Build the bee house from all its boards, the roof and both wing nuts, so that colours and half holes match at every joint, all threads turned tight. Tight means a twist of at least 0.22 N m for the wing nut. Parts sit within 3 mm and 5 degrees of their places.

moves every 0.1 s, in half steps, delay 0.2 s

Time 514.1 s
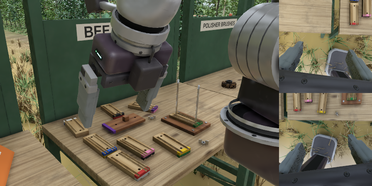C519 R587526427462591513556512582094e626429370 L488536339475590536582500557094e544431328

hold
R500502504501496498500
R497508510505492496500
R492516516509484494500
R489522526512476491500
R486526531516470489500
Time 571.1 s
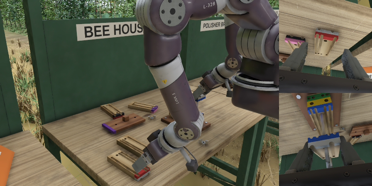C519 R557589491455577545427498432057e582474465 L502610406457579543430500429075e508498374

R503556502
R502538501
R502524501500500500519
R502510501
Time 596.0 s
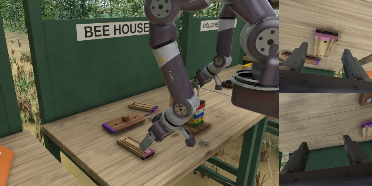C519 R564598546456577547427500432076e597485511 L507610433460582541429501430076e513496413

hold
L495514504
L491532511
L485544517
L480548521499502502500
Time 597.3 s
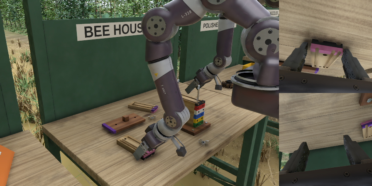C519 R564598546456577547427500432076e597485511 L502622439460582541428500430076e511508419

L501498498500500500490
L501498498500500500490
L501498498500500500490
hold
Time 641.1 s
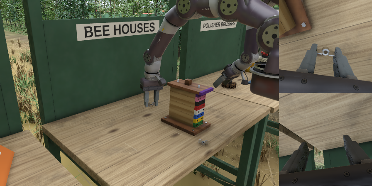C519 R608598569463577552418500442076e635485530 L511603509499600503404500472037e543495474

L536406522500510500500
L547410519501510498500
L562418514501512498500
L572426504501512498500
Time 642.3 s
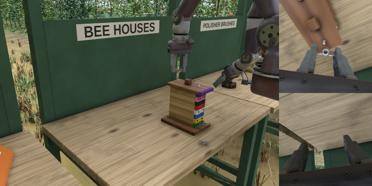C519 R608598569463577552418500442076e635485530 L540564509500600501400500490037e567459466

hold
hold
hold
L503514499
L505530499
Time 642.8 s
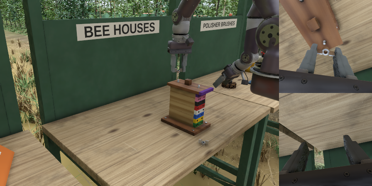C519 R608598569463577552418500442076e635485530 L540564509500600500400500490037e567459467

L505534499
L505532499
L503522499
L502510501
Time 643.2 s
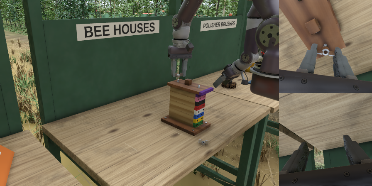C519 R608598569463577552418500442076e635485530 L541571509500600500400500490037e566462469

L502504501
L502504501
L500504500
L501506498
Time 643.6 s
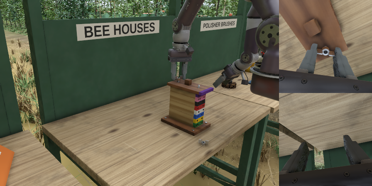C519 R608598569463577552418500442076e635485530 L541573510500600500400500490037e565464470

L501506498
L501504498
hold
L501506498
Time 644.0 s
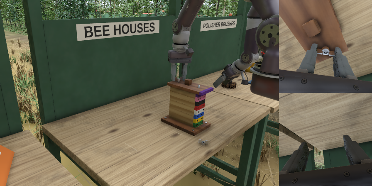C519 R608598569463577552418500442076e635485530 L541574510500600500400500490037e565465471

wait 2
L501506498502544501500
L501504498502590501500
L501504498500606500500
L501504498499608502500
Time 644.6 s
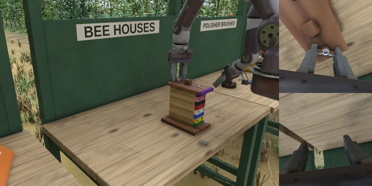C519 R608598569463577552418500442076e635485530 L541574510500600500400500503037e565465471

L500504500501608503500
L500504500502600501510
L500504500502564501509
hold
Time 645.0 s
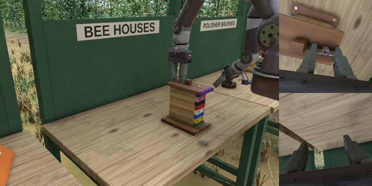C519 R608598569463577552418500442076e635485530 L542574510500600500433500574037e565465471

L501498498499504502500
L504496498
L514494504
L525494508
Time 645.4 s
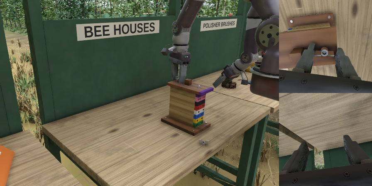C519 R608598569463577552418500442076e635485530 L541575510500600500457500590046e565465471

L527496509
L523498509
hold
hold
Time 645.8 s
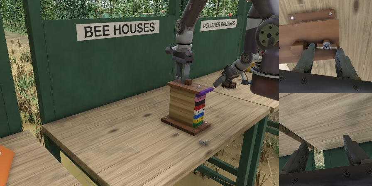C519 R608598569463577552418500442076e635485530 L546575512500600500457500590046e567464472

L501498498
hold
L501498498500500500460
L501500498500500500460
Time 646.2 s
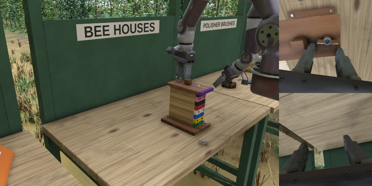C519 R608598569463577552418500442076e635485530 L547575512500600500457500590046e568464472

L501500498500500500472
hold
L503498495
L507498481
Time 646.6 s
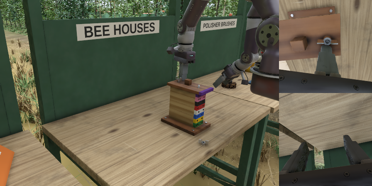C519 R608598569463577552418500442076e635485530 L547575512500600499457500590000e568465472

L506498466
L493498465
L475498471
L465500476500500500500
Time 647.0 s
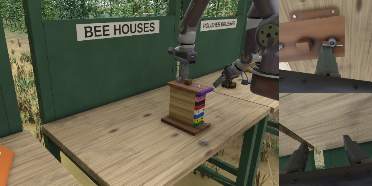C519 R608598569463577552418500442076e635485530 L548575509500600500457500590000e569463471

L461500479
L463500492
L467498508
L473498526
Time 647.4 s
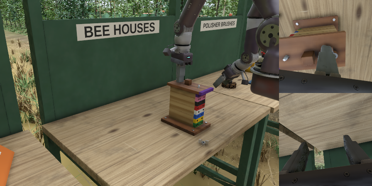C519 R608598569463577552418500442076e635485530 L541575504500600500457500590000e565463468

L481498535
L495498539
L511500535
L526498527
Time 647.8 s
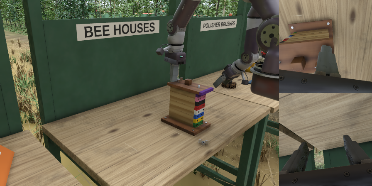C519 R608598569463577552418500442076e635485530 L535575508500600500457501590000e561466470

L538498518
L542498512
L542498504
L533498488
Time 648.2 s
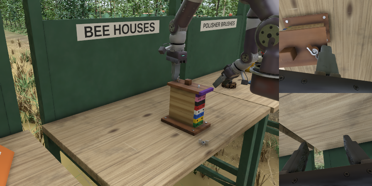C519 R608598569463577552418500442076e635485530 L540575515500600500457500590000e564467473

L524498468
L518500459
L510498457
L490498463
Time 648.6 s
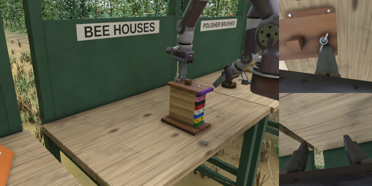C519 R608598569463577552418500442076e635485530 L547575513499600500457500590000e568465472

L472498473
L462500477
L460500481
L463500496
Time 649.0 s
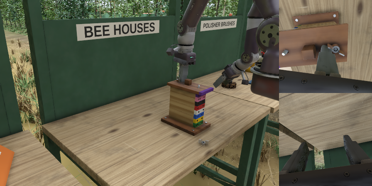C519 R608598569463577552418500442076e635485530 L545575506500600500457500590000e567463469

L470498515
L476498528
L482498538
L498498538
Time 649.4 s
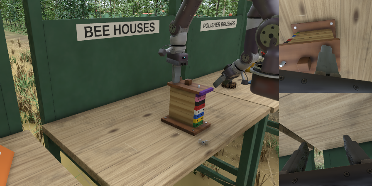C519 R608598569463577552418500442076e635485530 L537575505501600500457501590000e562465468

L518500532
L530498523
L539498517
L543498510
